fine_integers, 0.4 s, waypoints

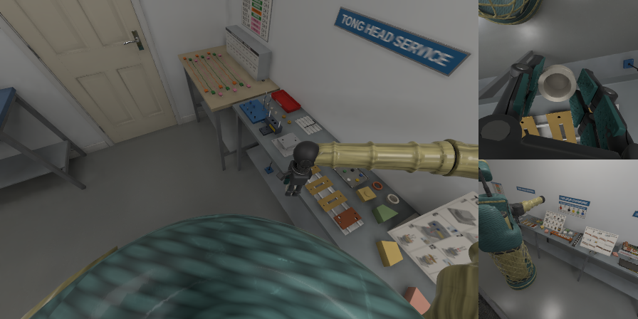R 510 -120 954, -1 -1 -100, 98 21 -1, 45. Base. Camera 122 17 1639, 57 14 -81, 23 -97 0
51050,-11952,95423,19802,24385,-266,4471,0,0,0

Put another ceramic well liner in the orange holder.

51018,-12031,95432,19823,24404,-340,3984,6,0,-2578
